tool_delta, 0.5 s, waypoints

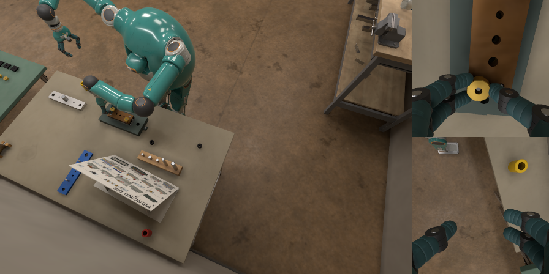R -796 915 965, -1 100 -1, -61 -1 -79, 53, tips 0 -36 145, 12 34 146, -12 34 146. L -570 1047 641, -1 100 -1, -34 -1 -94, 16, tips 0 17 145, 12 -16 146, -12 -17 146. Base. Camera 1983, -2 92 40, 100 2 0

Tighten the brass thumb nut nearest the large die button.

R500500500500500500501t500500500i500501500m500501500 L498498499501498634484t500475488i500520491m500521492 B500500500
